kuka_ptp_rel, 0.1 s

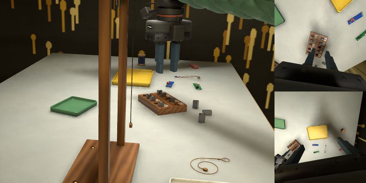R joints 43 21 -30 89 39 -116 31, 859 -198 268, 0 0 -100, 0 -100 0, 110. L joints 46 27 -64 94 51 -94 -3, 746 62 99, 0 0 -100, -86 -50 0, 33. Torso joints 842. Camera 826 957 317, -1 -95 -30, -100 0 3

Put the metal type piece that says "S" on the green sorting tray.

L: PTP_REL {A1 -0.25, A2 -0.30, A3 -0.45, A4 -0.79, A5 -0.50, A6 0.90, A7 -1.03}
